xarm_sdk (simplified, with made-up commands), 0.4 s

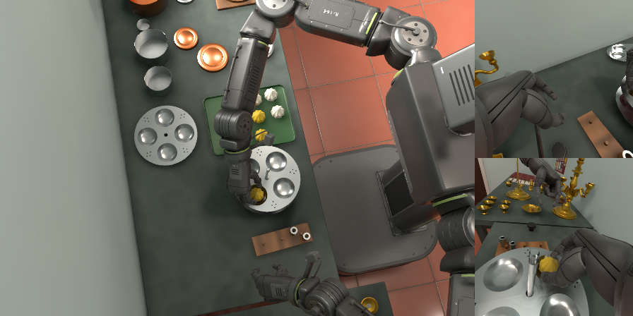R 453 1 94, -38 29 -88, 50 86 7, 18, tips 13 17 104, 13 60 106, 6 36 58, -8 35 51, -18 34 46. L 469 187 131, 0 -47 -88, -100 0 0, 17, tips 13 -19 104, 13 -60 105, 5 -37 62, -9 -33 56, -18 -33 50. Base. Camera 553 270 1402, -5 -27 -96, -98 20 0
right.set_servo_cartesian([453.2, 1.3, 93.8, 175.8, -28.2, 151.7])
right.set_gripper_position(193)
right.move_thumb(12.7, 17.2, 104.5)
right.move_index(12.7, 60.0, 105.8)
right.move_middle(5.7, 36.3, 57.6)
right.move_ring(-8.2, 34.6, 50.9)
right.move_little(-18.3, 33.9, 46.1)
left.set_servo_cartesian([468.8, 187.4, 131.1, -180.0, -28.1, -89.9])
left.set_gripper_position(181)
left.move_thumb(12.7, -18.6, 104.1)
left.move_index(12.9, -59.8, 105.4)
left.move_middle(5.4, -36.9, 62.4)
left.move_ring(-8.6, -33.2, 55.7)
left.move_little(-18.1, -32.7, 50.5)
base.move(0.0, 0.0, 0.0)

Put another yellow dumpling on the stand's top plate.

right.set_servo_cartesian([455.6, -4.5, 109.3, 175.8, -28.3, 150.9])
right.set_gripper_position(275)
right.move_thumb(12.7, 12.4, 104.4)
right.move_index(12.7, 66.7, 105.8)
right.move_middle(5.7, 36.2, 61.7)
right.move_ring(-8.2, 34.6, 52.9)
right.move_little(-17.4, 32.7, 48.7)
left.set_gripper_position(183)
left.move_thumb(12.5, -18.3, 104.0)
left.move_index(12.9, -60.0, 105.4)
left.move_middle(5.4, -37.0, 61.9)
left.move_ring(-8.6, -33.2, 55.6)
left.move_little(-17.4, -33.0, 49.9)
